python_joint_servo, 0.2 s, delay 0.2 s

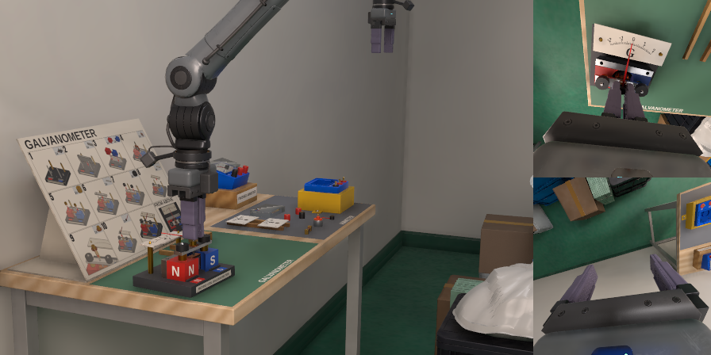R joints -30 108 15 103 -70 11 112, 392 -525 427, 0 0 -100, 0 100 0, 94. L joints 27 68 -70 63 -45 -1 -97, 310 612 101, 0 0 -100, 5 -100 0, 11. Torso joints 728. Base. Camera -483 1720 452, 49 -85 -18, -87 -50 1
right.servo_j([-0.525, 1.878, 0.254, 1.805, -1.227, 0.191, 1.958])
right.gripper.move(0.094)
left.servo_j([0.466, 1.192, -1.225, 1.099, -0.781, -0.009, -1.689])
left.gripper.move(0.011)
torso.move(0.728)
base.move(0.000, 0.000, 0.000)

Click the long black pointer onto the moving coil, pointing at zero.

right.servo_j([-0.524, 1.878, 0.253, 1.805, -1.227, 0.190, 1.957])
left.servo_j([0.465, 1.174, -1.228, 1.072, -0.774, -0.005, -1.698])
left.gripper.move(0.000)
